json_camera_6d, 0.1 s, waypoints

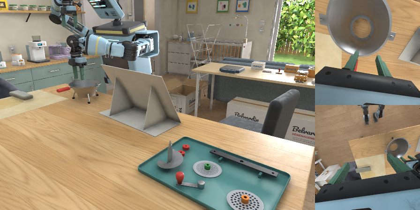R -591 -536 1615, 0 94 35, 82 20 -53, 110. L -462 -164 1416, 1 93 35, 81 20 -55, 50. Base. Camera 498, 0 -94 -35
{"right": {"position": [-0.591, -0.536, 1.615], "rotation": [0.567, -0.282, 0.774, 0.824, 0.200, -0.531], "gripper": 0.110}, "left": {"position": [-0.462, -0.164, 1.416], "rotation": [0.589, -0.294, 0.753, 0.808, 0.199, -0.555], "gripper": 0.050}, "base": [0.000, 0.000, 0.000]}

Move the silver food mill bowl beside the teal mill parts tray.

{"right": {"position": [-0.591, -0.536, 1.615], "rotation": [0.568, -0.284, 0.772, 0.823, 0.196, -0.533], "gripper": 0.110}, "left": {"position": [-0.527, -0.153, 1.403], "rotation": [0.595, -0.282, 0.752, 0.803, 0.204, -0.559], "gripper": 0.050}, "base": [0.000, 0.000, 0.000]}
